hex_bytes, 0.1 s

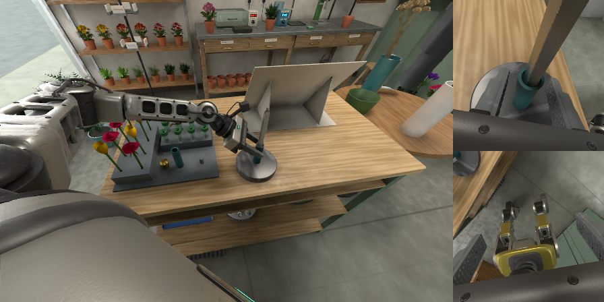R 227 62 122, 0 100 0, 87 0 -50, 110. L 108 392 364, 81 58 -11, -14 1 -99, 46. Base. Head 30 48. Camera 485, 0 74 67, 100 0 0

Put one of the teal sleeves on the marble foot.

8008008008008008000008008008008008008008AD800800800800800
